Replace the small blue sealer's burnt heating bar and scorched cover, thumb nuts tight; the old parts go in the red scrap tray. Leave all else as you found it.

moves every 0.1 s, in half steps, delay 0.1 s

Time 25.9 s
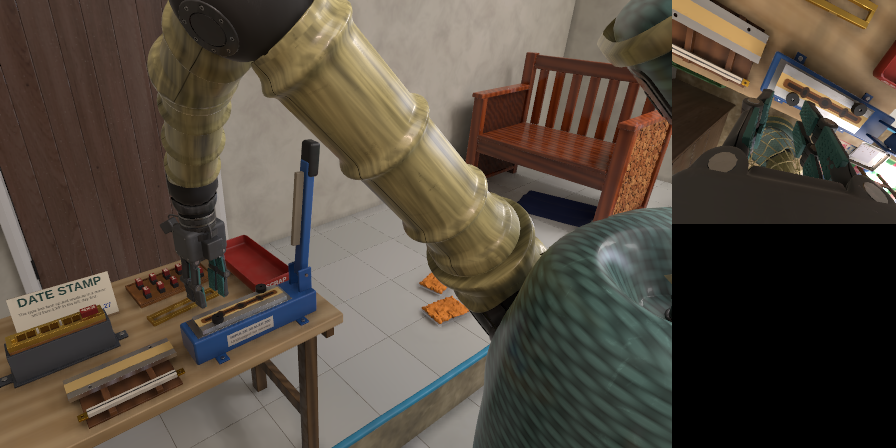C527 R438631438498600500570501571038e482498355

R504556505501514498500
R502540501
R501526498
R500514500
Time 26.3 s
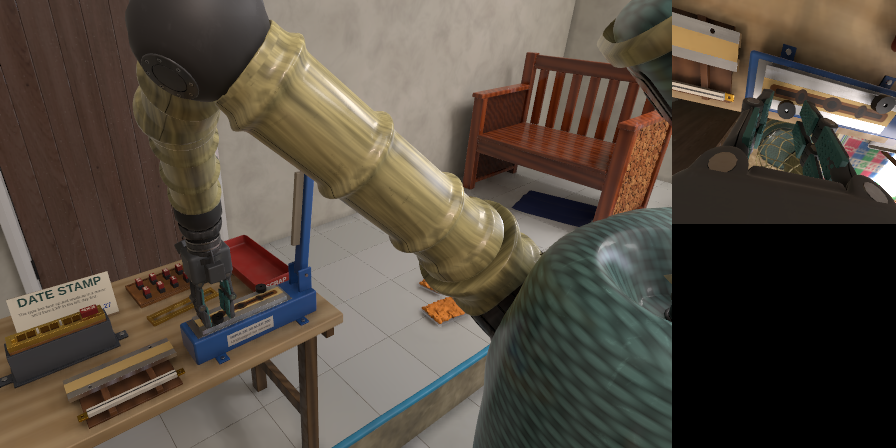C527 R439644440501600500581500559038e473505358

hold
hold
hold
hold
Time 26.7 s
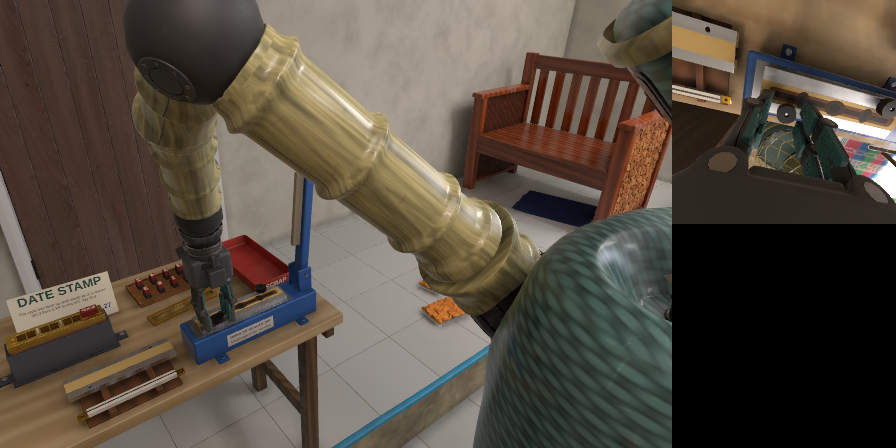C527 R439646440500600500580500559038e472506359

hold
hold
hold
R498498499
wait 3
